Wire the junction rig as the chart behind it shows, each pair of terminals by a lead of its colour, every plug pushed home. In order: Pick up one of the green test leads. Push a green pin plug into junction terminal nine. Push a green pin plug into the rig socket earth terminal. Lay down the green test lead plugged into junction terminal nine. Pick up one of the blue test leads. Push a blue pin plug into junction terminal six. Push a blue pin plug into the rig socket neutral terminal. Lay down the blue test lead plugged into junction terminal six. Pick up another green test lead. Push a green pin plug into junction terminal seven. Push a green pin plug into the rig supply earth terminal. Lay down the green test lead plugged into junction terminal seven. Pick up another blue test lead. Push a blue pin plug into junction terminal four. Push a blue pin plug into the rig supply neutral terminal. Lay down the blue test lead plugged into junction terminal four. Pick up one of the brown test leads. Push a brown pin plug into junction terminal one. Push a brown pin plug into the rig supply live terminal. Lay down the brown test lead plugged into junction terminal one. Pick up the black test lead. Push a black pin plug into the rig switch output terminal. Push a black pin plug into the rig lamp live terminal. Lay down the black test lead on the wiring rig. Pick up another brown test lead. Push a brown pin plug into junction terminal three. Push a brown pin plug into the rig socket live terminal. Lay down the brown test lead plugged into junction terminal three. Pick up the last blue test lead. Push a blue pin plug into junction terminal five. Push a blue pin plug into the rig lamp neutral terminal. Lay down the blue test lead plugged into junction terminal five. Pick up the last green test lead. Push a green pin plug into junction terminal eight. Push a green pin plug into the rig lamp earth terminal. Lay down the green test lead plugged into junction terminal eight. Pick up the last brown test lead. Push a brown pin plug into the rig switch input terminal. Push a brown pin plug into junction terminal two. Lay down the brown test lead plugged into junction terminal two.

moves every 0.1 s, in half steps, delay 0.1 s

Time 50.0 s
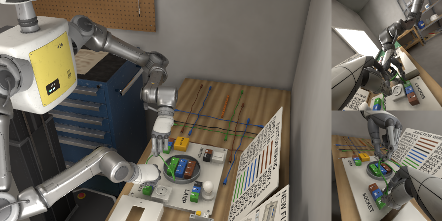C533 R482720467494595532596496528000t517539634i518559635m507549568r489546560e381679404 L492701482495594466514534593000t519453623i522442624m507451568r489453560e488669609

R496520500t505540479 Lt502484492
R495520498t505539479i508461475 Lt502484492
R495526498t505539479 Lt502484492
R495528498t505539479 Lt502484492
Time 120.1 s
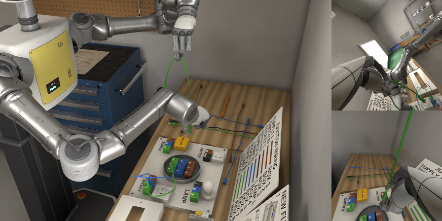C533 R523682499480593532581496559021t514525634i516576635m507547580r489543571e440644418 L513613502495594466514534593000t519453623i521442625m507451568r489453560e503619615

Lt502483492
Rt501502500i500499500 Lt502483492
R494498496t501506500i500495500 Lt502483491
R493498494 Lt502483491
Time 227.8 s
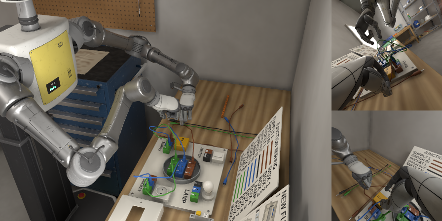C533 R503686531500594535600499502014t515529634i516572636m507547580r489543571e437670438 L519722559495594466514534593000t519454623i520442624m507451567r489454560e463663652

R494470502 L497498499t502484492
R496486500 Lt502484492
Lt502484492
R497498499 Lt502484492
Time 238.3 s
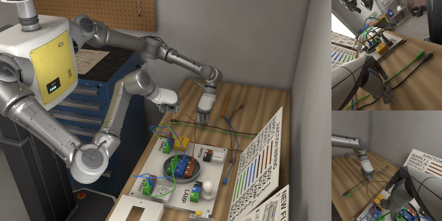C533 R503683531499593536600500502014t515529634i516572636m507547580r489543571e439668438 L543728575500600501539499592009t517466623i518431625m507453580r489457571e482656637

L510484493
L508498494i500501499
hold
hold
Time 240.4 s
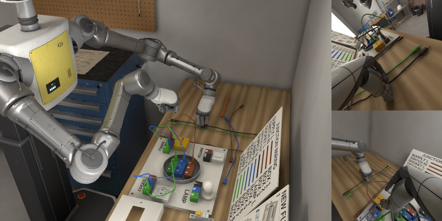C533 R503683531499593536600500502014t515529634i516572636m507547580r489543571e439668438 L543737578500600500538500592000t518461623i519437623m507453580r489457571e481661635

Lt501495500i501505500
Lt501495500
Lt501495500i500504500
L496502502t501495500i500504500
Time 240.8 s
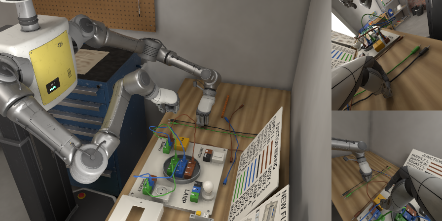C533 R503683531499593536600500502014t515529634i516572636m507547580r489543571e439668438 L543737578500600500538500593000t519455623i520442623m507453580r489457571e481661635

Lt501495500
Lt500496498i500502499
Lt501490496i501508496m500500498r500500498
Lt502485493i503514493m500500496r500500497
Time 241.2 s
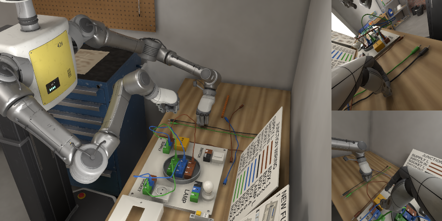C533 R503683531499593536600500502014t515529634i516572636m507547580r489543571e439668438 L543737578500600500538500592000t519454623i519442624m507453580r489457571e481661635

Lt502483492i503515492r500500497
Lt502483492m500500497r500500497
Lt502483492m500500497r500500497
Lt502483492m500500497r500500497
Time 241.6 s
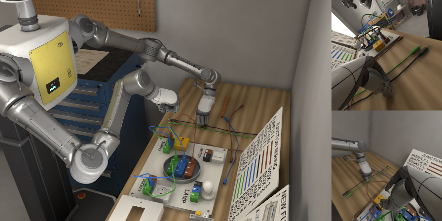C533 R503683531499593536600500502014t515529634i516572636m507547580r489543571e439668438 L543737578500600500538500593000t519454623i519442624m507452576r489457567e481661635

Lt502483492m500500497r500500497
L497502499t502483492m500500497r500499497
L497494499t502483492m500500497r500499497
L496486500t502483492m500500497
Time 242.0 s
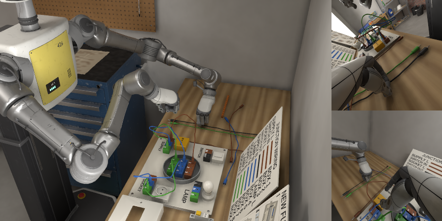C533 R503683531499593536600500502014t515529634i516572636m507547580r489543571e439668438 L543737578500600500538500593000t519454623i520442624m507452572r489456563e481660635

L498468501t502483491i503515491m500500497r500499498e505482507
L497452499t502483491m500499497e505474513
L496432495498500501500t502483491r500499499e504470516
L495418493496498502500t502483491r500498499e504468520
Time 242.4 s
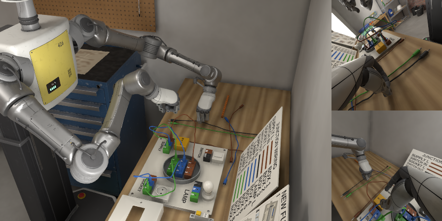C533 R503683531499593536600500502014t515529634i516572636m507547580r489543571e439668438 L543731578500600500538500593000t519454623i519442624m507452568r489455561e481656639

L497398493494496502500t502483491e504456524
L496388491494496502500t502483491
L495382489494496502500t502483491
R498498496500498500500 L495382489494496502500t502483491
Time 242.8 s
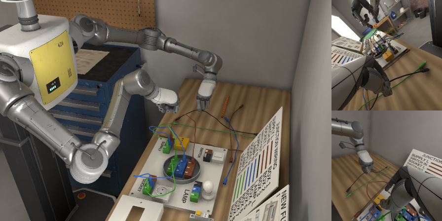C533 R503683531499593536600500502014t515529634i516572636m507547580r489543571e439668438 L543710577500600497536503593000t519454623i519442624m507451567r489453560e481646645

R511498489500494500500 L495384489494496502500t502483491
R528500479500488500500 L496384491493496503500t502483491
R548502464500480500500 L496384491493496503500t502483491
R561502454500474500500 L496382491494496502500t502483491
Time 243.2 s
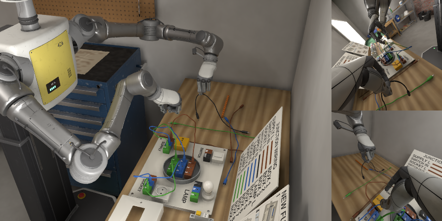C533 R507683529497594535600500509014t515529634i516572636m507547580r489543571e440665435 L542686575498600493533508594000t519454623i519442624m507451567r489453560e481636648

R568502449502470499500 L495382489494496502500t502483491e512450502
R569500449502470499500 L495384489494496502500t502483491e513450499
R569500449502472499500 L493384490494496502500t502483491e515456494
R570500451499472498500 L493384490494496502500t502483491e514458492
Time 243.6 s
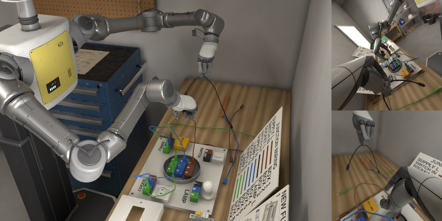C533 R521684519489593534596501530014t515529634i516572636m507547580r489543571e443655430 L542662573498599489530511595000t519454623i519442624m507451567r489453560e483626649

R570500451499472498500 L493384483493496503500t502483491e518458486
R570500451501472497500 L492386475493496503500t502483491
R567500452502472499500 L487392460493496503500t502483491
R561500454499474498500 L484400446493494503500t502483491
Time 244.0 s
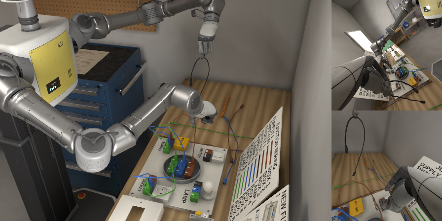C533 R536685508482593531587500549014t515529634i516572636m507547580r489543571e449645433 L541638568497599484527516595000t519454623i519442624m507451567r489453560e486617647

R544498466499480498500 L481410430491494504500t502483491
R526500480499488498500 L476422419490494502500t502483491
R511498489 L473438407490492502500t502483491e531488461
R500496496499498498500 L470454400490492502500t502483491e530494457
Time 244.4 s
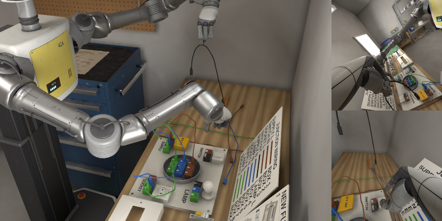C533 R545685502478593529581500559014t515529634i516572636m507547580r489543571e454641439 L537621553495598478522522595000t519454623i519442624m507451567r489453560e491613640

R495498498 L470468393487494501500t502483491e529502455
L471478391487494501500t502483491
L473486396490494502500t502483491
L474492404492494501500t502483491
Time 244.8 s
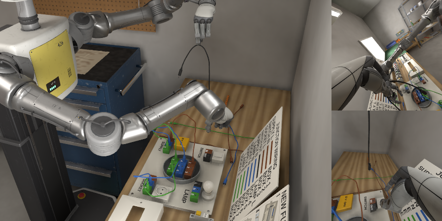C533 R545685502479593529580500560014t515529634i516572636m507547580r489543571e454640439 L532614531495596472517529594000t519454623i519442624m507451567r489453560e497613630

L479494420491494499500t502483491
L482494438t502483491
L486496458496496500500t502483491
L489498474t502483491
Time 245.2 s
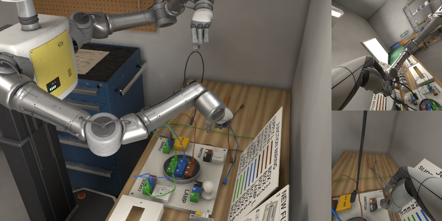C533 R545685502479593529580500560014t515529634i516572636m507547580r489543571e454640439 L528613516495594468514533593000t519454623i519442624m507451567r489453560e500614623

Lt502483491
L496498495497500499500t502483491
Lt502483491
Lt502483491
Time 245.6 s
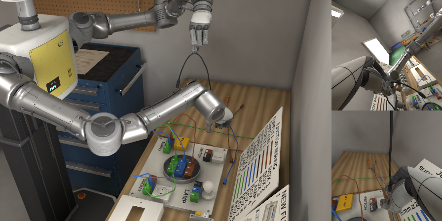C533 R545685502479593529580500560014t515529634i516572636m507547580r489543571e454640439 L527613514495594466513534593000t519454623i519442624m507451567r489453560e501615623

Lt502483491
Lt502483491
Lt502483491
R495498498 L496498500t502483491
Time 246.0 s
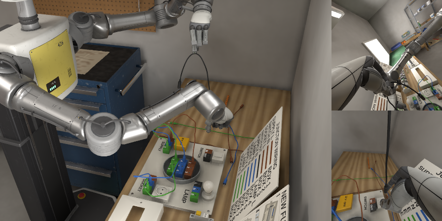C533 R545685502479593529580500560014t515529634i516572636m507547580r489543571e454640439 L527613514496594466513534593000t519454623i519442624m507451567r489453560e501615623

Lt502483491
Lt502483491
Lt502483491
Lt502483491
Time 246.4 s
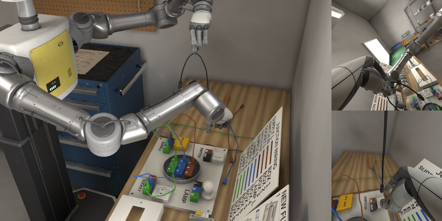C533 R545685502479593529580500560014t515529634i516572636m507547580r489543571e454640439 L527613514496594466513534593000t519454623i519442624m507451567r489453560e500615623

Lt502483491
Lt502483491
Lt502483491
Lt502483491
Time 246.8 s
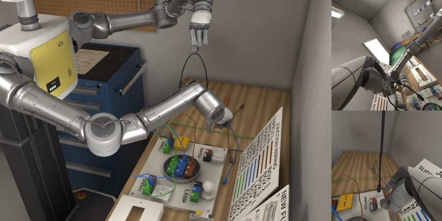C533 R545685502479593529580500560014t515529634i516572636m507547580r489543571e454640439 L527613514496594466513534593000t519454623i519442624m507451567r489453560e500615623

Lt502483491
Lt502483491
Lt502483491
Lt502483491
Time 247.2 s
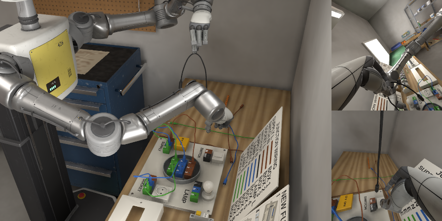C533 R545685502479593529580500560014t515529634i516572636m507547580r489543571e454640439 L527613514496594466513534593000t519454623i519442624m507451567r489453560e500615623

Lt502483491
Lt502483491
Lt502483491
Lt502483491
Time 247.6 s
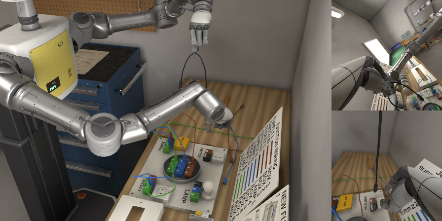C533 R545685502479593529580500560014t515529634i516572636m507547580r489543571e454640439 L527613514496594466513534593000t519454623i519442624m507451567r489453560e500615623

Lt502483491
Lt502483491
Lt502483491
Lt502483491
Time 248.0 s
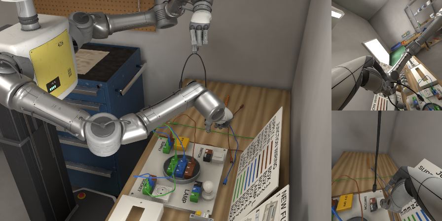C533 R545685502479593529580500560014t515529634i516572636m507547580r489543571e454640439 L527613514496594466513534593000t519454623i519442624m507451567r489453560e500615623

Lt502483491
Lt502483491
Lt502483491
Lt502483491
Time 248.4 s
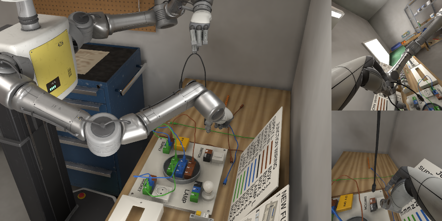C533 R545685502479593529580500560014t515529634i516572636m507547580r489543571e454640439 L527613514496594466513534593000t519454623i519442624m507451567r489453560e500615623

Lt502483491
Lt502483491
Lt502483491
R493492503t500497500i500503499 Lt502483491
R486484513t499496500i500504499 Lt502483491
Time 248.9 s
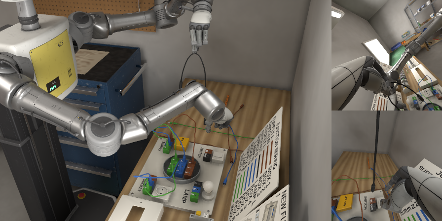C533 R544685502479593529580500560015t515529634i516572635m507547580r489543571e454640439 L527613514496594466513534593000t519454623i519442624m507451567r489453560e500615623

R478480525501500502500i500504500 Lt502483491
R471482534 Lt502483491
R473486533 Lt502483491
R478492525 Lt502483491
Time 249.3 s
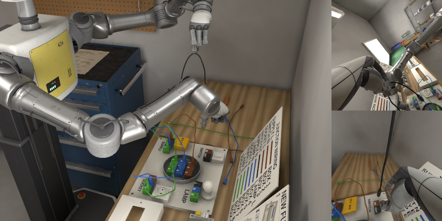C533 R540682509478593529580501560020t514525634i517576635m507547580r489543571e453641437 L527613514496594466513534593000t519454623i519442624m507451567r489453560e500615623

R487496514 Lt502483491
Lt502483491
Lt502483491
Lt502483491
Lt502483491
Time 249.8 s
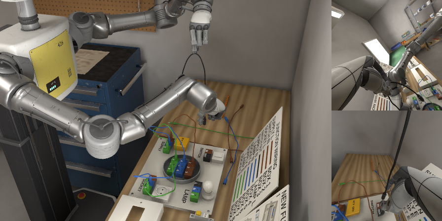C533 R539681510478593529580501560020t514525634i517576635m507547580r489543571e453641437 L527613514496594466513534593000t519454623i519442624m507451567r489453560e500615623

R494498501t501504500i500497500 Lt502483491
R492498501t501505500i500495500 Lt502483491
R492498501t501505500i500495500 Lt502483491
R494498501t501504500i500495500 Lt502483491
Rt501503500i500495500 Lt502483491
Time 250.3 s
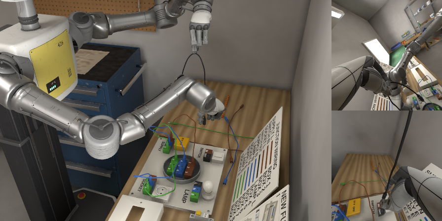C533 R538681511478593529580501560013t515530634i517572636m507547580r489543571e453642437 L527613514496594466513534593000t519454623i519442624m507451567r489453560e500615623

Rt500503500i500495500 Lt502483491
Rt500503500i500495500 Lt502483491
Rt500503500i500494500 Lt502483491
Rt501503500i501494500 Lt502483491
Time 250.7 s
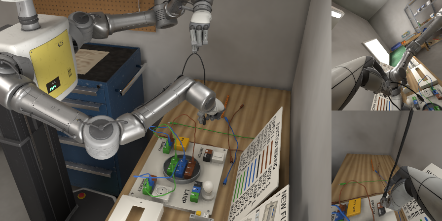C533 R538682511478593529580501560006t516534634i517566636m507547580r489543571e453642437 L527613514496594466513534593000t519454623i519442624m507451567r489453560e500615623

Rt501503500i501494500 Lt502483491
Rt501504500i501494500 Lt502483491
Rt500506498i501492497 Lt502483491
Rt502520492i504479490m500500497r500500497 Lt502483491
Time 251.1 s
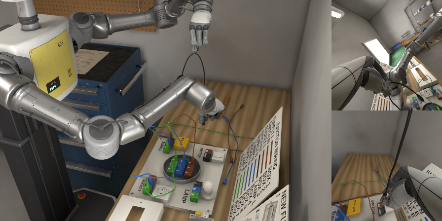C533 R538682511478593529580501560002t516536634i517561637m507547580r489543571e453642437 L527613514496594466513534593000t519454623i519442624m507451567r489453560e500615623

Rt504534484i507468481 Lt502483491
Rt505537482i505465479m500500496r500500497 Lt502483491
Rt505536482m500500497r500500497 Lt502483491
Rt504530487i505472485m500500497r500500497 Lt502483491
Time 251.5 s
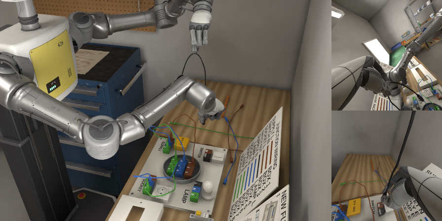C533 R538682511478593529580501560000t516537634i518558635m507547576r489543568e453642437 L527613514496594466513534593000t519454623i519442624m507451567r489453560e500615623

Rt503526489i504475488m500500497r500500497 Lt502483491
R501500497499502498500t503528488i505474487m500500497r500501497 L507504501t502483491
R509502496501506497500t503528488m500500497r500501497 L526512504t502483491
R518512497501510497500t504529488i505472486m500500497r500501497 L547530508t502483491
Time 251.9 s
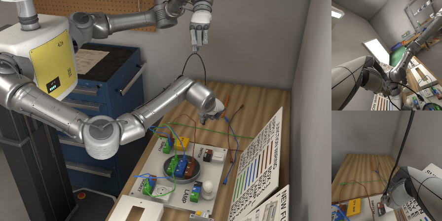C533 R538682511479593529581500559000t516537634i518559635m507547573r489544564e453642437 L529614514496594466513534593000t519454623i519442624m507451567r489453560e501615622

R524526496501512497500t504529487i505472485m500500497 L564552512t502483491
R520540496499512498500t504530487i506471485m500500497r500501498 L568570517t502483491e505530485
R512546497499510498500t504531486i506470484m500501498e502518514 L561578520t502483491
R502546499499508498500t504533485i506468483m500501498r500502499 L551580522t502483491
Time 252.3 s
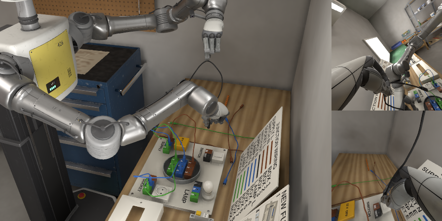C533 R543688510482593531585499552000t516538634i518559635m507548569r489545561e453645440 L542626517495594466513535593000t519454623i519442624m507451567r489453560e501621620

R497546499501506497500t505533484i507468482 L546580522t502483491
R495548498501506497500t505534484i507467482 L546582522t502483491
R495550498499506498500t505535484i507467481 L545582520t502483491
R495550498499506498500t505535483i508466480 L540578518t502483491
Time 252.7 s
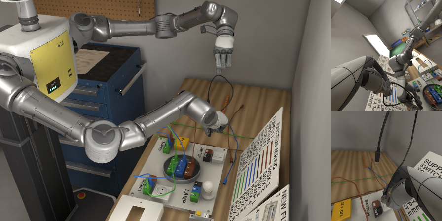C533 R544699510484593532587498548000t517538633i518559635m507549568r489547560e451651441 L553643522495594466514535593000t519454623i519442624m507451567r489453560e500630619

R496550500499506498500t505537482i508463479 L532572515t502483491
R496544500t505537482 L519560509t502483491
R496540500499504498500t505537482 L506546504t502483491e500516489
R497532497501504497500t505537482i508462478 L498532501t502483491
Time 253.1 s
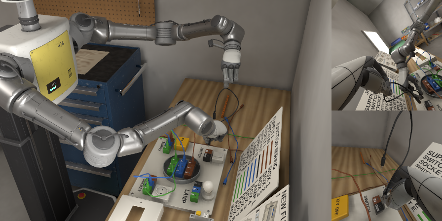C533 R544709510486594532589498546000t517538634i518559636m507548567r489547560e449656443 L559658525495594466513535593000t519454623i519442624m507451567r489453560e500636617

R495520498t505537482 L496518500t502483491
R496510500500502500500t505537482 L495510498t502483491
Rt505537482 Lt502483491
Rt505537482 Lt502483491
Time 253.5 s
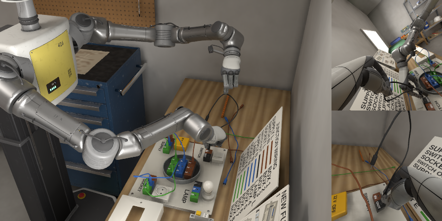C533 R544713510487594532590498544000t517538634i518559636m507548567r489547560e448658444 L559662525495594466513534593000t519454623i519442624m507451567r489453560e499637617

Rt505537482 Lt502483491
Rt505537482 Lt502483491
Rt505537482 Lt502483491
Rt505537482 Lt502483491
